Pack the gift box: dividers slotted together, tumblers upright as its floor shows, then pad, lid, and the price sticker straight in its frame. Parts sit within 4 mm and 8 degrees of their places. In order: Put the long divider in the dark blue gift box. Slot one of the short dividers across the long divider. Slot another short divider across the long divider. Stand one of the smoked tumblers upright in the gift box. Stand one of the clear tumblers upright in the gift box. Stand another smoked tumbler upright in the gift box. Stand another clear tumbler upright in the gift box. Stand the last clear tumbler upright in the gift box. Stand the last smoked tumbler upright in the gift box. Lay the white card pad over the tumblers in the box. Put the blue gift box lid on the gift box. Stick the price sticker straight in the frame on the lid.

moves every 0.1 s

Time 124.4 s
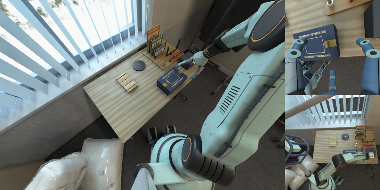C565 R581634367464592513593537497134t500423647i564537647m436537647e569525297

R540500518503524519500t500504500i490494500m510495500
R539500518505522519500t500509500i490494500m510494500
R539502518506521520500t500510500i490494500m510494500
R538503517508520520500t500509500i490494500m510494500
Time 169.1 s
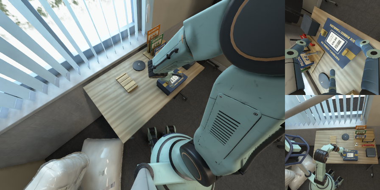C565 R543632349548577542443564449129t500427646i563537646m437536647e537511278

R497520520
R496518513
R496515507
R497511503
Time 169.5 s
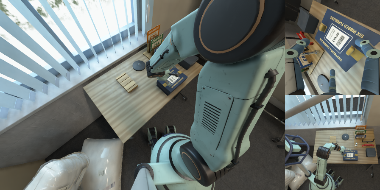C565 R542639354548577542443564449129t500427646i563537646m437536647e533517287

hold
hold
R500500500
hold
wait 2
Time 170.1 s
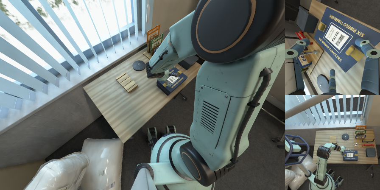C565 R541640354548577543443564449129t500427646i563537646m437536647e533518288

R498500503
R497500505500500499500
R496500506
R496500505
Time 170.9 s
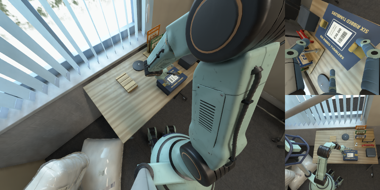C565 R539640357548576543443564449131t500427646i565537646m437536647e531520290

R499500501
Ri497500501
hold
Ri496499502
Ri495499502
hold
R500500500i494499501
R503497497
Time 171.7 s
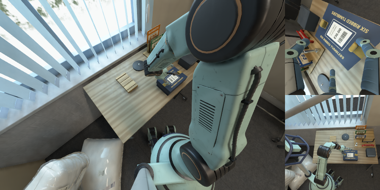C565 R539640357548576543443564449131t500427646i565537647m437536647e531520290

R507492492i494499501
R508481488
R507472483i501500500
R506470472i503500499
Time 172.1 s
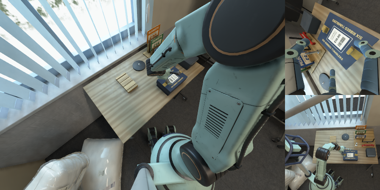C565 R542632352548576543443565449127t500427646i560536647m437536647e536514281

R505475463
R504481461
R504484464i501501500
R503489474
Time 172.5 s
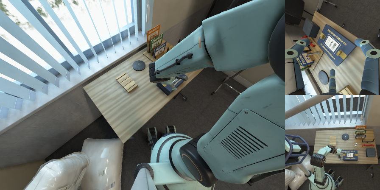C565 R544624338548576543443565449129t500427646i563536647m437536647e542506266

R501494485
R500498494
hold
hold
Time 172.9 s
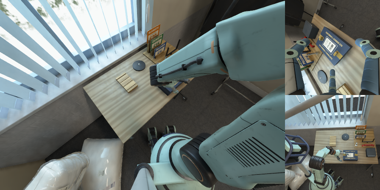C565 R544621332548576543443565449130t500427646i563537647m437536647e544505262

hold
hold
hold
hold
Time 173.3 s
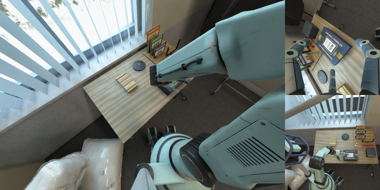C565 R544621332548576543443564449130t500427646i563537647m437536647e544505262

hold
hold
hold
hold
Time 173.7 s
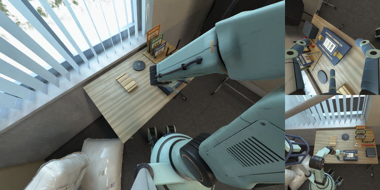C565 R544621332548576543443564449130t500427646i563537647m437536647e544505262

done
